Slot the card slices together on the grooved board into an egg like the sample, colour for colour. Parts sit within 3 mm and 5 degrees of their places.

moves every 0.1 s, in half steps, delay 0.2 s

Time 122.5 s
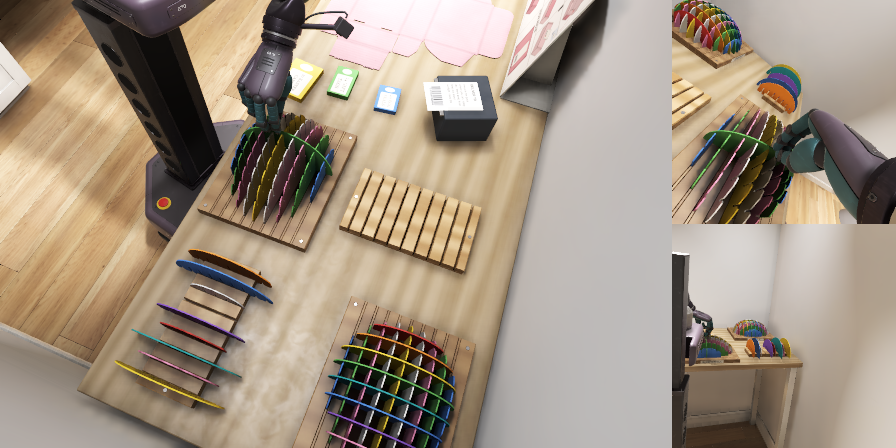C564 R476656377494599484463483408000t515543624i524551625m507551625r490541560l479541554e480537460

Rt501507497i499495498m499494497r500501499l500500499
Rt501509497r500501498l500500498
R496502497i498495498
R494476489t501505498i499498499m500497498r500500501l501500500
R489446476t500497500i500504500m500503499r500499505l501499504
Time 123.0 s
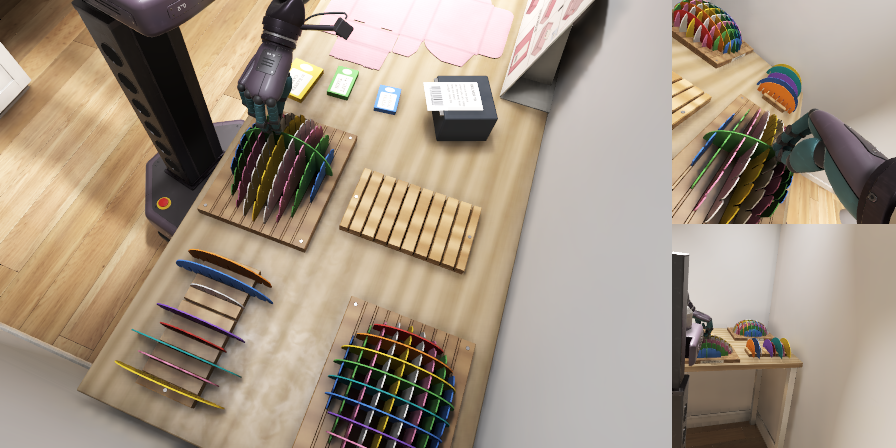C564 R476656377494599484463483409000t515543624i524551625m506551625r490542558l478541553e480538460

R480422447t500492500i501507500m500508500r500499504l500499503
R468418420t500492501i501507501
R459434392i500505501r500500502l501499503
R454452375i499502500l501499503e489486426
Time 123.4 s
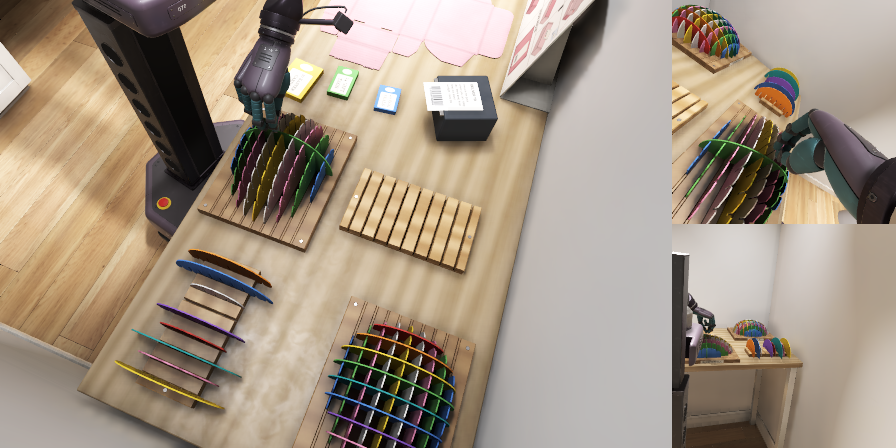C564 R475648372494599484463483408001t515539624i524555625m506555625r490541562l478540556e472529454

R452472367t500499500r500500502e509506420
R449484364r500500502l500500502e517516411
R449492364
R449496364
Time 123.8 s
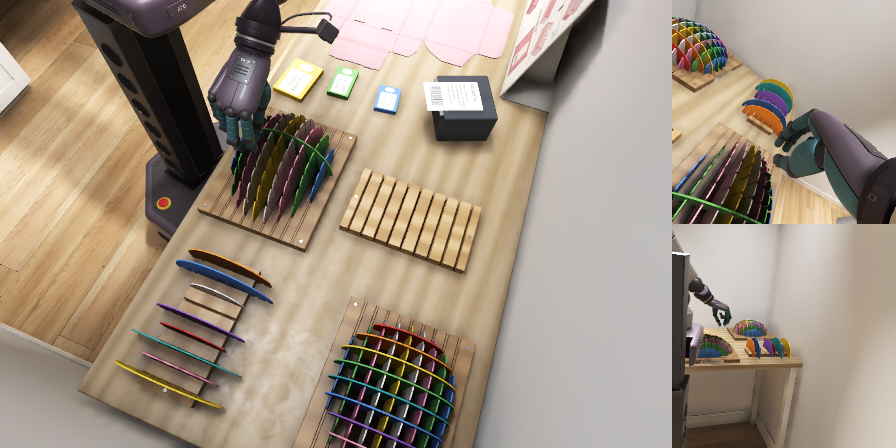C564 R468641352494599485463484408009t515535625i523558625m506559625r490541564l479539558e471528441

R449498364r500499501
R449500364
R450502363497500499500
R450506363e474532386
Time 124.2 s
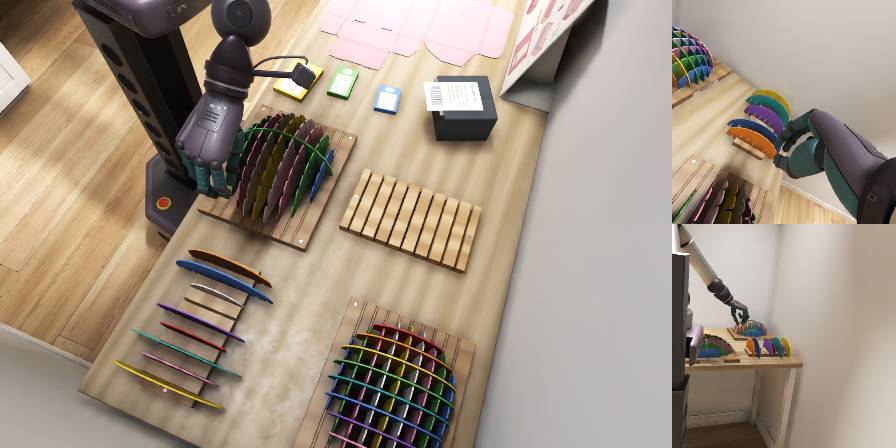C564 R460640329494599485463483408009t515535624i523559625m506559625r490541566l479539560e470530422

R450512363e468538387
R451520365e461544387
R451530369
R454544375
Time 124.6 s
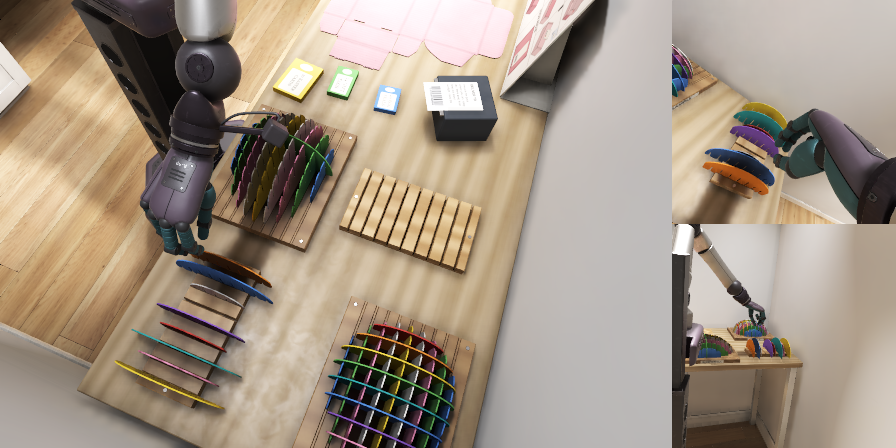C564 R453642307494599484463483409009t515535624i523559625m506559625r490540566l479539560e464536403

R459562388
R465578407
R477582437
R488576466498500501500
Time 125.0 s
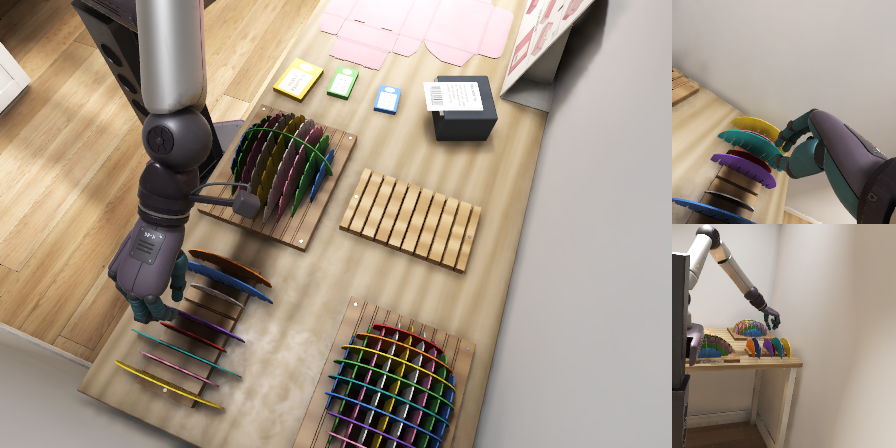C564 R445649286494599484463483409009t515535624i523559625m506559625r490540566l479539560e457546385

R496558489e532558480
R500542500e535544492
R503524505
R500512504
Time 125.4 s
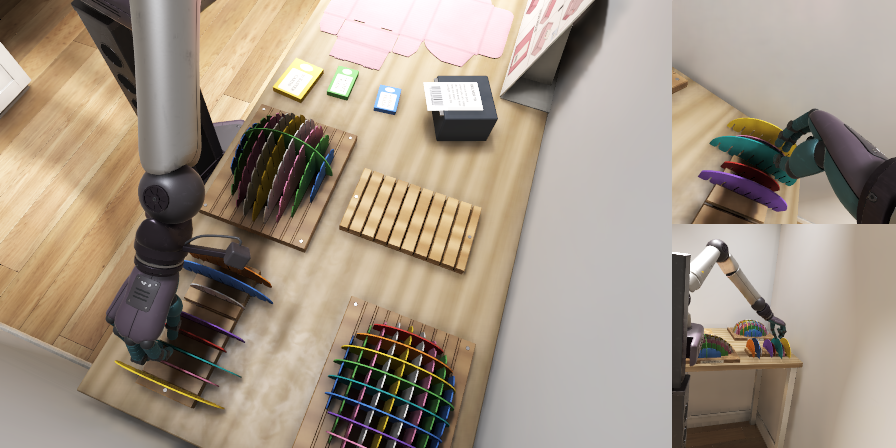C564 R443661280493598484463483409009t515535624i523559625m506559625r490540566l479539560e460557380

hold
hold
hold
hold
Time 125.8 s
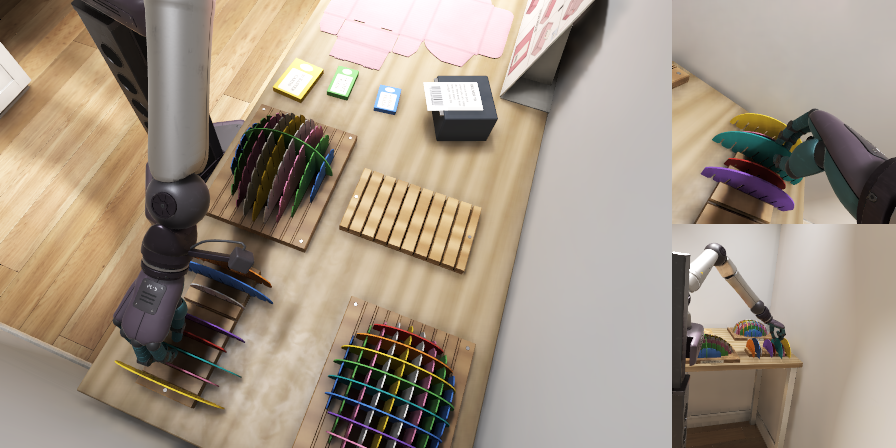C564 R443664280493598484463482409009t515535624i523559625m506559625r490540566l479539560e462558380

hold
R499498503
R500498504
hold
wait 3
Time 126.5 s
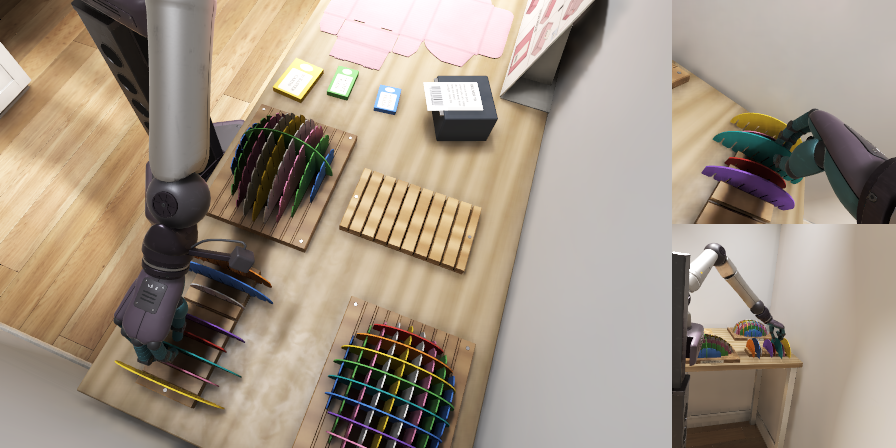C564 R444664280493598484463482409009t515535624i523559625m506559625r490540566l479539560e462558380

hold
hold
hold
R501500502
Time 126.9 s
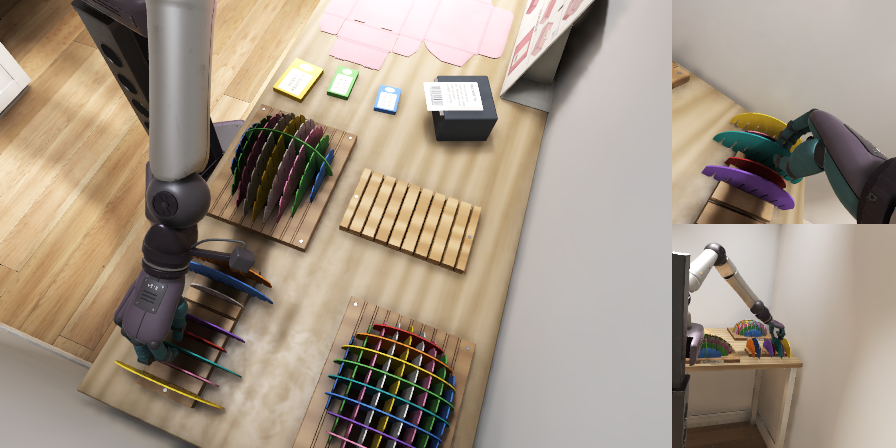C564 R443664280493598484463482409009t515535624i523559625m506559625r490540566l479539560e462558380

Rt500505500i500496500m500495500
hold
Rt500505500i500495500m500495500
R501498502t500505500i500495500m500495500
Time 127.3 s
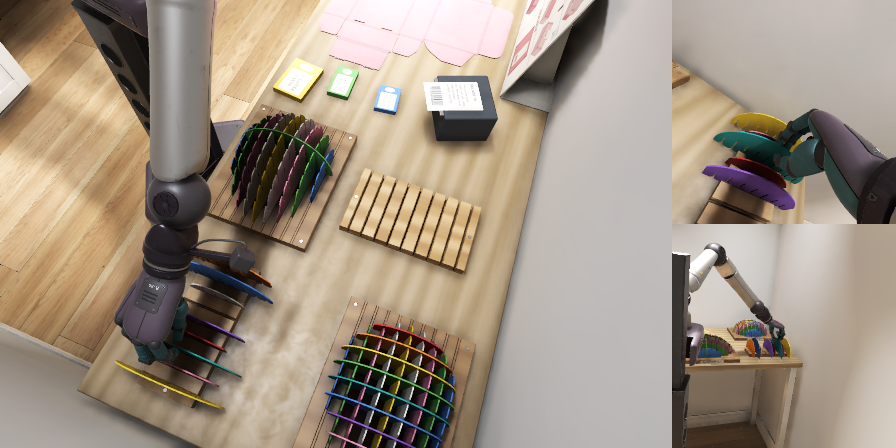C564 R444664280493598484463482409003t515538625i524556625m506555625r490540566l479539560e462558380

Rt500501500i500499500m500499500
Rt501507497i499498499m500497498r500500499l500500499
Rt501513494i499496497m499495496r500500497l501500497
Rt502516493i499494497m499493496
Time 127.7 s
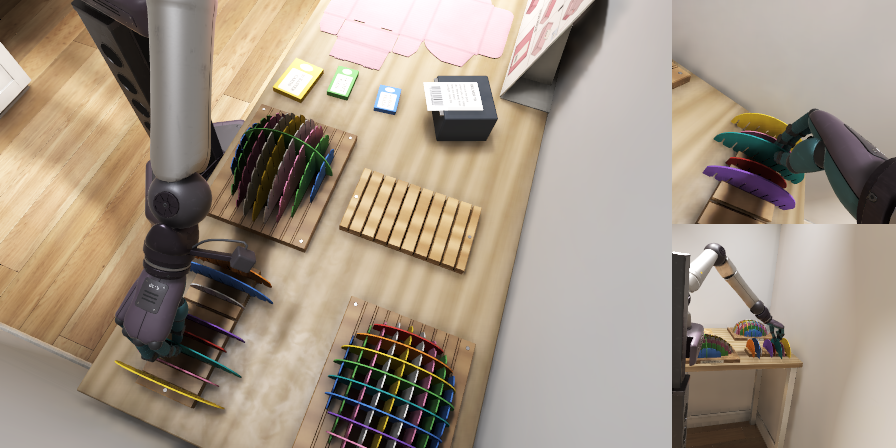C564 R444664280493598484463482409000t515539625i524554626m507554626r490540566l478539560e462558380

Rr500500497
Rt501513495r500500497l501501497
Rm499492496
Rr500500497
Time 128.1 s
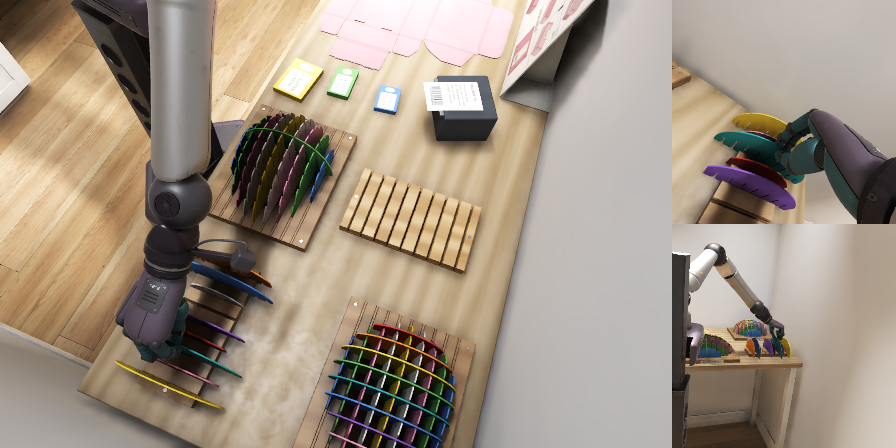C564 R444664280493598484463482409000t515541623i524554625m506554625r490540562l479539556e462558380

Rr500500497l500500498
hold
Rr500501497l500500498
R499482503
R499450503
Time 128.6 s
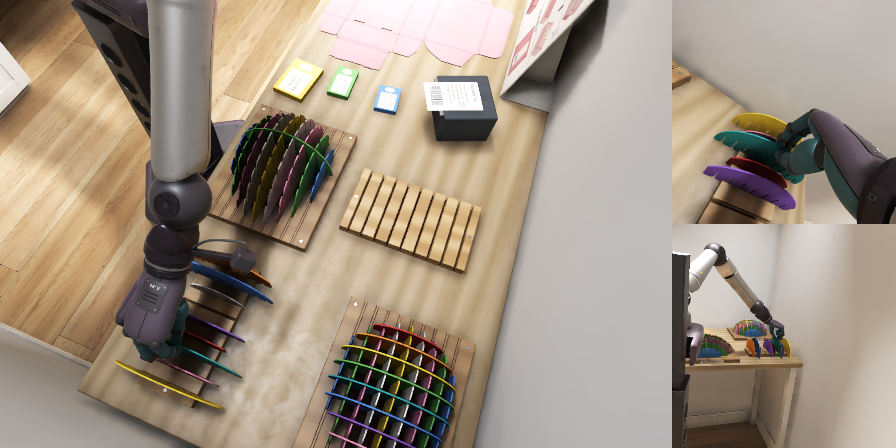C564 R444664280493598484463482409000t515541623i524553625m505553625r490540558l479540553e462558380

R501414506i498493497r500501499l500501499
R502382512e446410534
R507370526e447402549
R514368542r499501499l500501499e452402563
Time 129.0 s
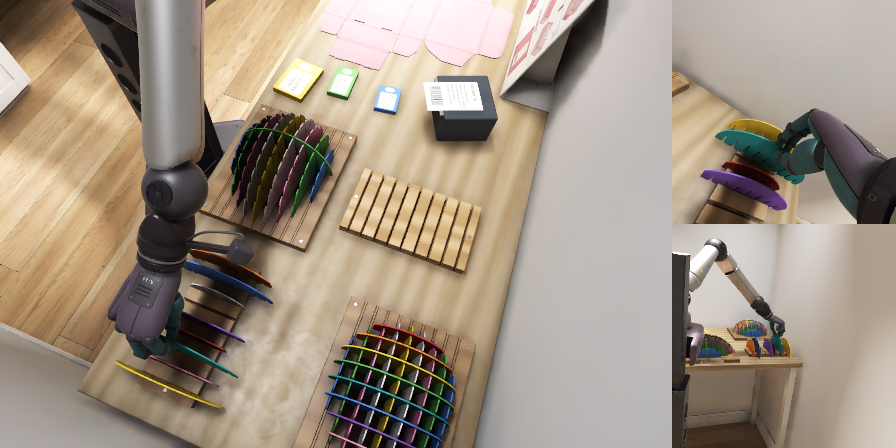C564 R444653281493598483463482409000t515541623i524553625m505553625r490541557l479541552e457549383

R525390566502500499500e475410575
R536426594e502426588
R544462617e527442595
R549486631e538454598
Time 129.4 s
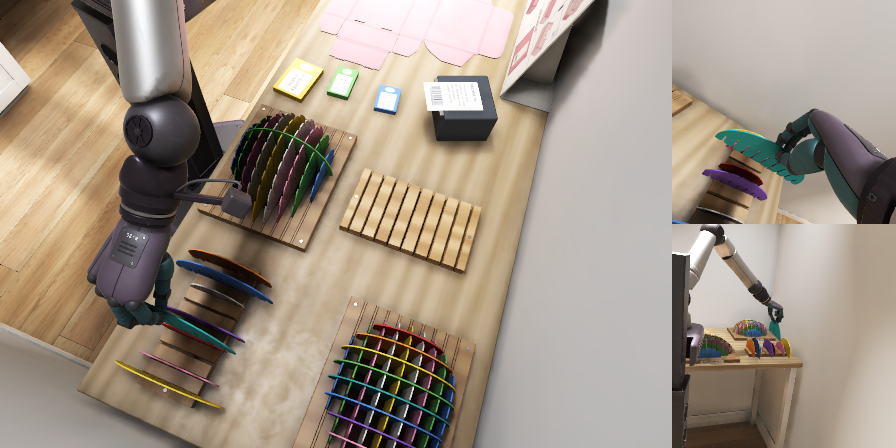C564 R448635290493598484463482409000t515541624i523553625m505553625r490542556l478541551e452534394

R549494635e538462600
R549498635502500499500e531466599
R549500635e521468598
R549500635e511470594
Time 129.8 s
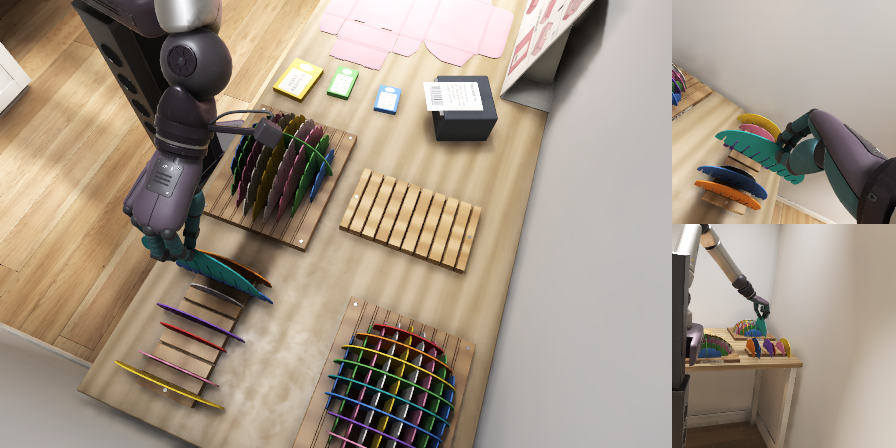C564 R456633311494598484463483409000t515541624i523553625m505553625r490542556l478542551e458527411

R549500635e502472592
R549502635503500501500e495472587
R548502633
R548504633
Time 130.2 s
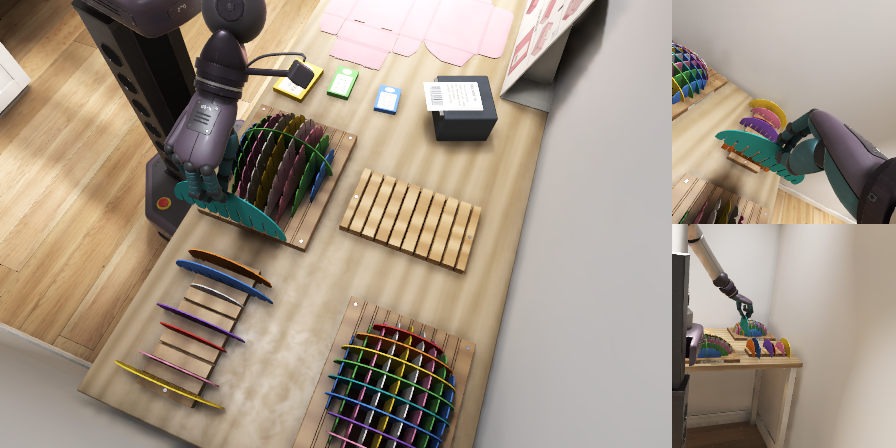C564 R464633333494599484463483409000t515541624i523553625m505553625r490542556l478542551e460522427

R548504633
R547506632
R543510620e483490553
R537516601e495496541
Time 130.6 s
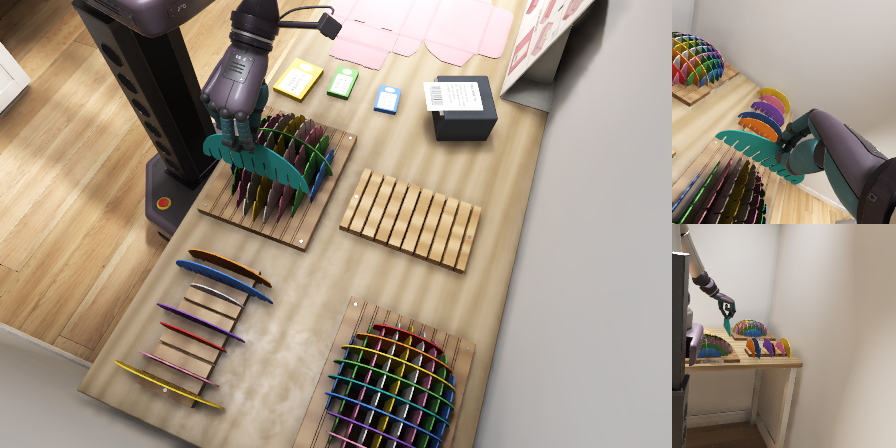C564 R472634355494599485463483408000t515541624i523553625m505553625r490542556l478542551e456519438

R525516571e502500529
R512510539e503500514
hold
hold
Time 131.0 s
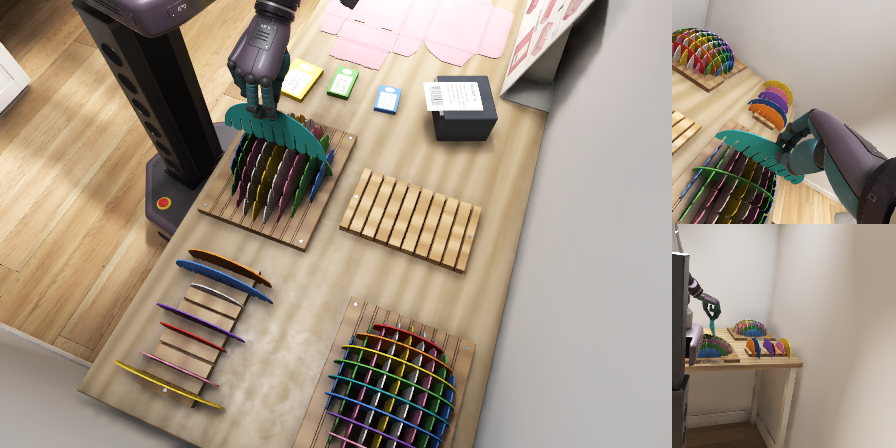C564 R478636369494599485463483408000t515541624i523553625m505553625r490542556l478542551e456518444

R498500501
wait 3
R496498497
hold
hold
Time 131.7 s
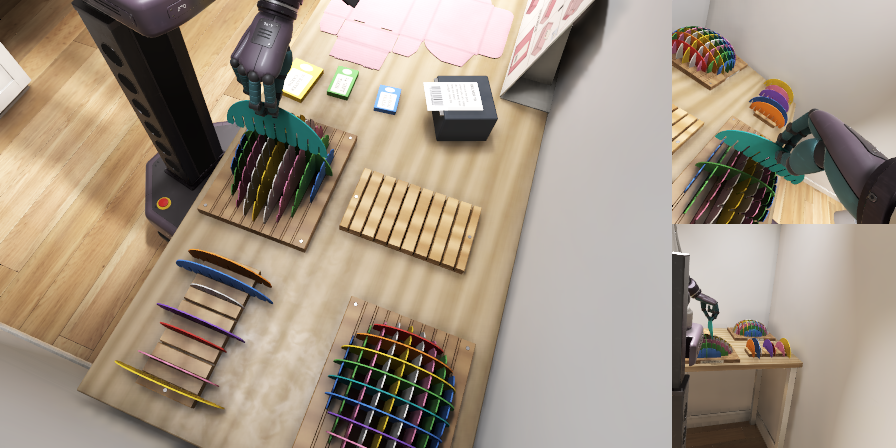C564 R478636370494599485463484408000t515541624i523553625m505553625r490542556l478542551e456518444

hold
R497500499
hold
hold
Rt500513496r500501500
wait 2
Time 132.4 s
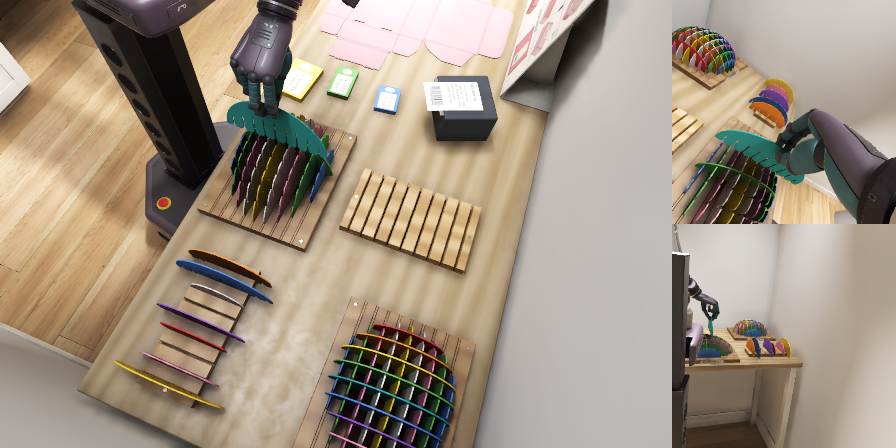C564 R478636369494599485463484408000t515541624i523553625m505553625r490542556l478542551e456518444

R496506497504496498500
R495514496506494499500
R495524496506494499500
R496530497
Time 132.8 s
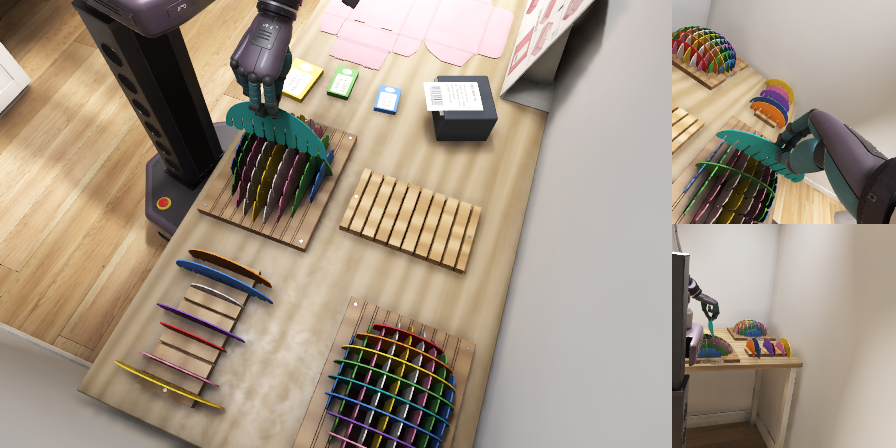C564 R478637369494599487464485408000t514541624i523553624m505553625r490543556l478541551e456518443

R497538499
R498544501
R496550502
R496554502
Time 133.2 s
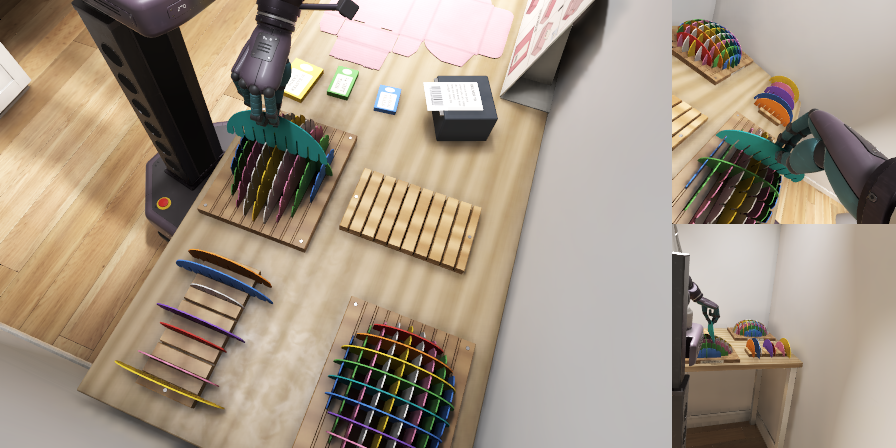C564 R477643369494599488466487407000t514541624i523553624m505553625r490543556l478541551e461521442

R497556499
R497554499e559544504
R497540499e544534506
Re526520506
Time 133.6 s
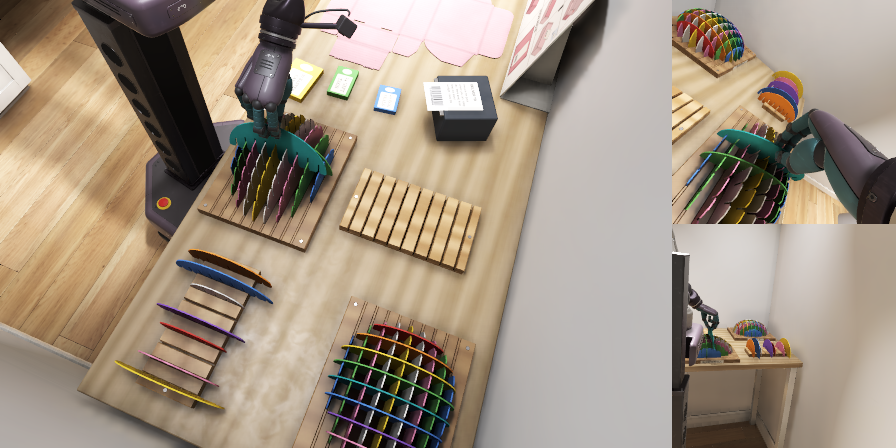C564 R477651369494599488466487407000t514541624i523553624m505553624r490543556l478541551e470527442

hold
hold
Rt502514494
hold
hold
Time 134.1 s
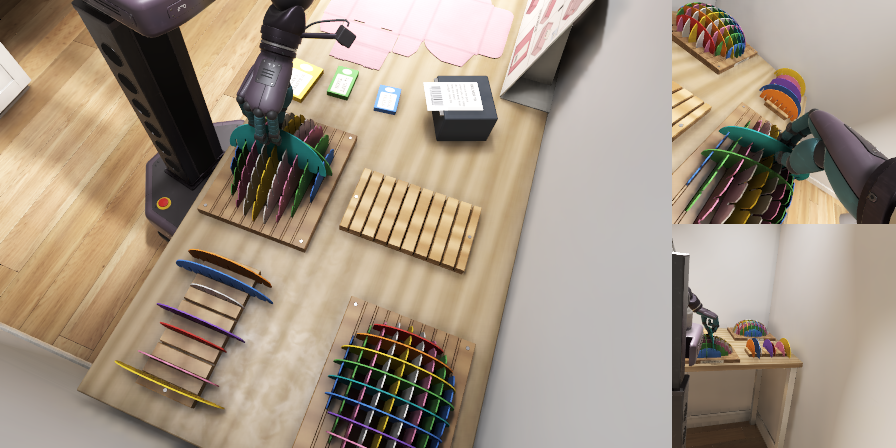C564 R477654369495599488466487407000t514540624i523553624m505552624r490543556l478541551e473529442

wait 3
R498486501
R498468501
R498452501
R496442500
R497440499
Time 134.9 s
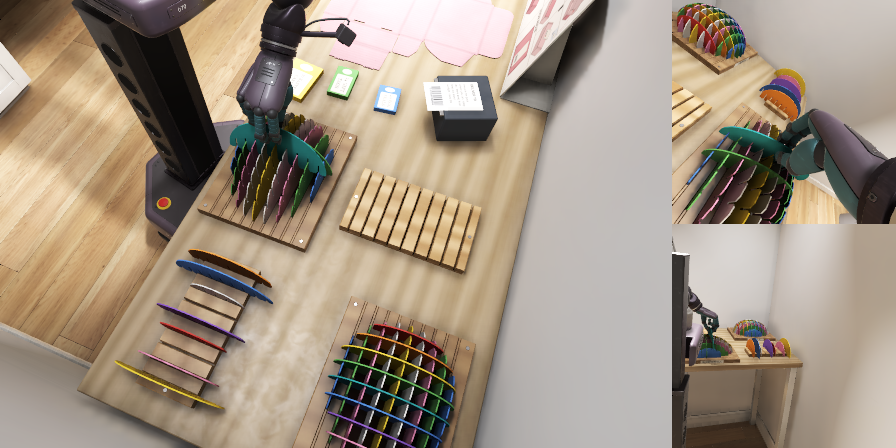C564 R477651369494599488466487407000t514540624i523553624m505553624r490543556l478541551e469526442

R498442501
R498458501
hold
hold
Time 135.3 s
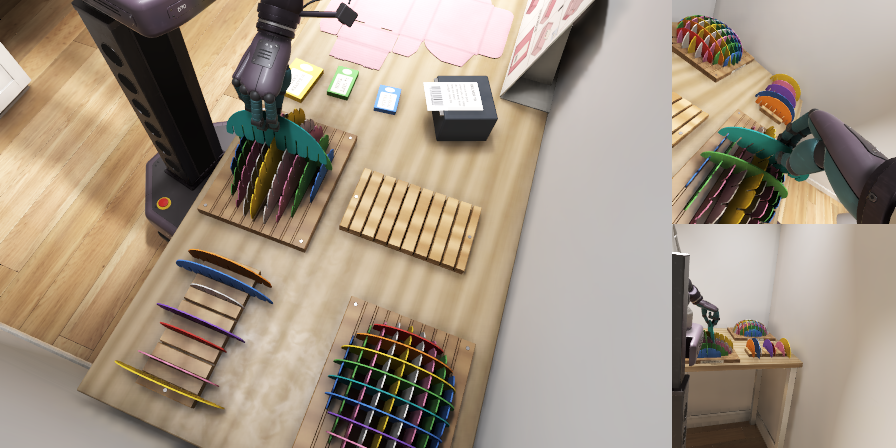C564 R477642369495599488466487407000t514540624i523553624m505552624r490543556l478541551e459520442

hold
hold
hold
R497500499
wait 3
R498502496510502497500
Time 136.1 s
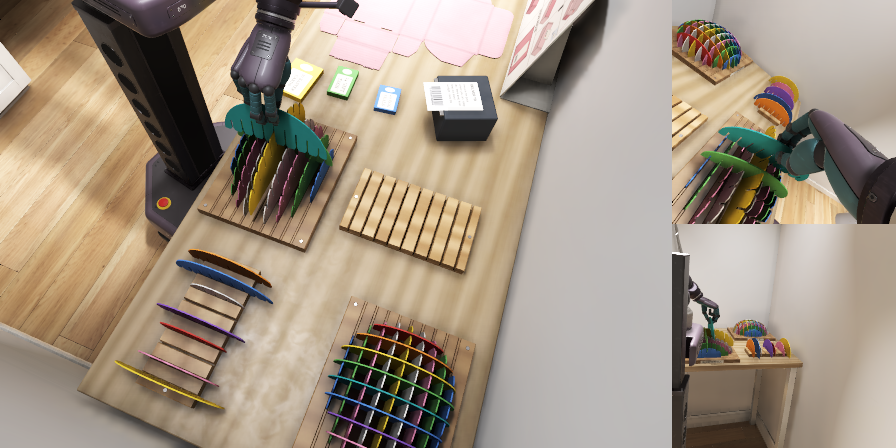C564 R477641369495599488466487407000t514540624i523553624m505552624r490543556l478541551e458520442

R497506495518502495500
R497516495
R496526497510502497500
R498538501e541522496
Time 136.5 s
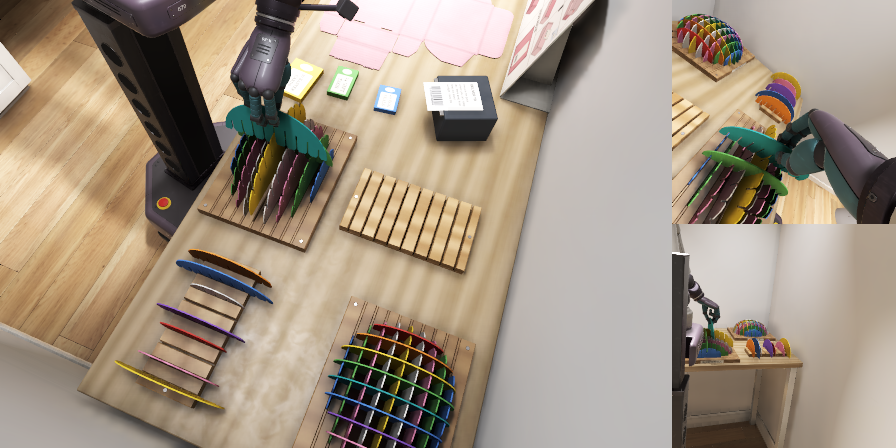C564 R477642368496600495465494407000t514540624i523553624m505552624r490543556l478541551e457519439

R498548501
R498556501
R496558500t503515495
R496544500
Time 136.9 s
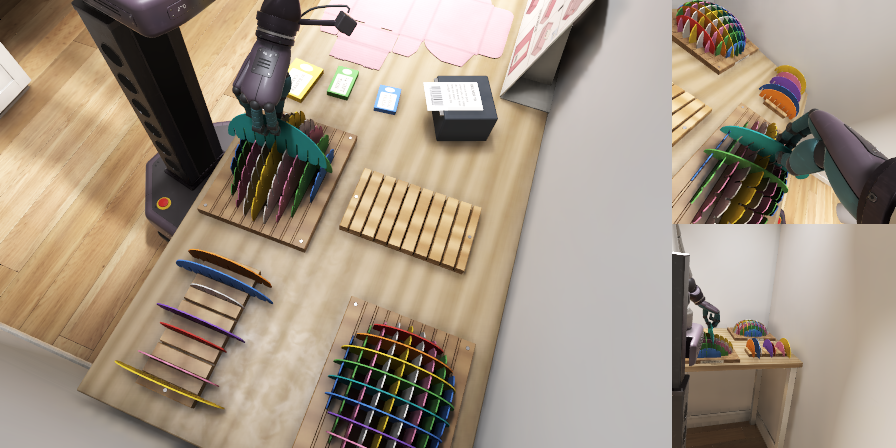C564 R478649369497600496464495407000t514540624i523553624m505552624r490543556l478541551e465523438

hold
hold
hold
hold
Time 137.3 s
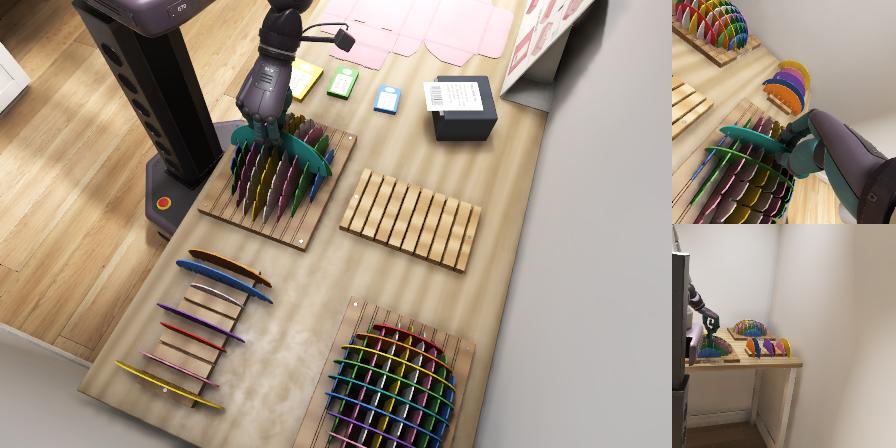C564 R477654369497600496464495407000t514540624i523552624m505552624r490543556l478541551e470527438

R497500499t502512496i499496499m500496498
R497498499t501504499i500499500m500498500
R497492499t500499500i500501500m500501500
R497486499t500498500i500503500m500502500
R495472503496500500500
R488458507491500500500
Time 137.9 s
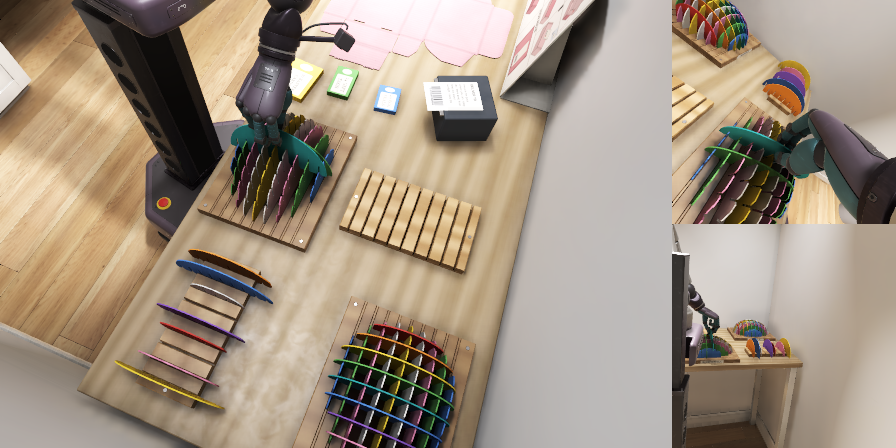C564 R478654369497600496464495407000t514538625i523553625m505553625r490543556l478541551e469527438

R480454513484502504500i500499500m500501500
R475458516478502505500e487490555
R481472515481502506500
Rt500499500m500501500r500499501l500499501
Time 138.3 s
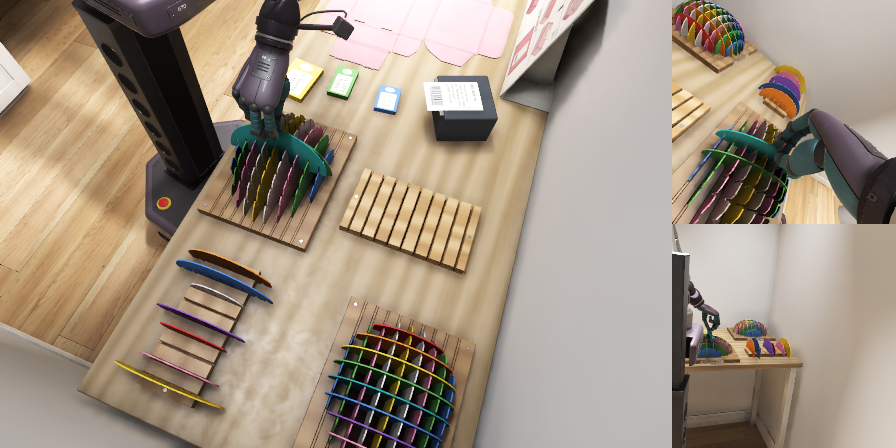C564 R476648370496599491464490407003t514537625i523555625m505555624r490543556l478541551e465523443

Ri500502501r500500503
Rt501505500i500498501m501497501r500497510l501498509
Rm501497501r500498509
R497500499t501506500i500495500m501496501
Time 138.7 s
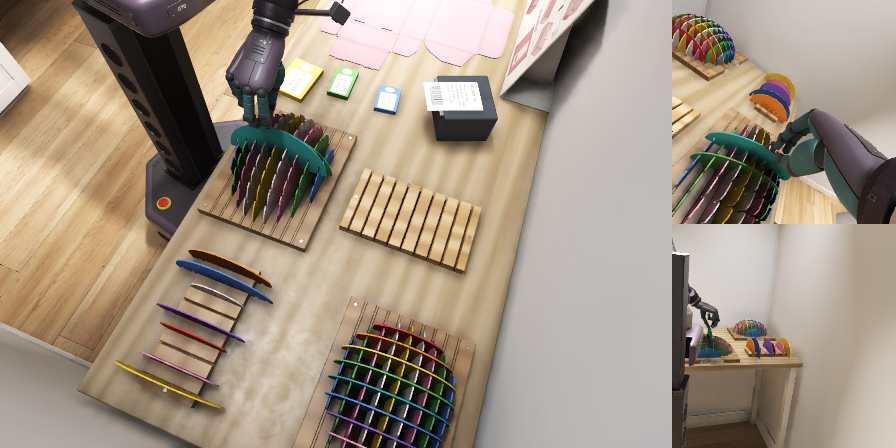C564 R474645371493598484464483409004t514537624i523555625m505556624r490542558l478541552e465523447

Rt500503499i500498499m500499499l500500502
Rt501507497i499496498m500497498r500500499l500500499
R497500499t501512496i499494498m499495497r500500497l500500497
R497502499t500505499i500497500m500498500l501500497
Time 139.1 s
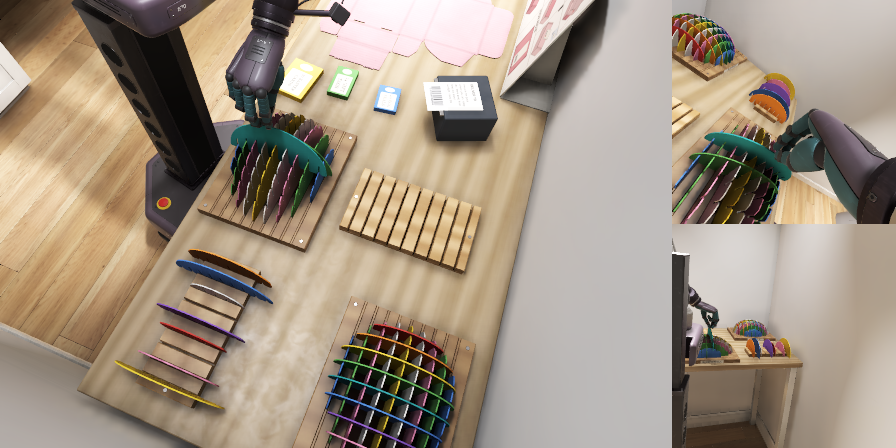C564 R474645371493598484464482409000t515542625i523552625m506552625r490540566l479539560e465524446

R497510499m500498500r500500497
R497524499r500500497l501501498
R497544499r500501498l500501498
R497560499
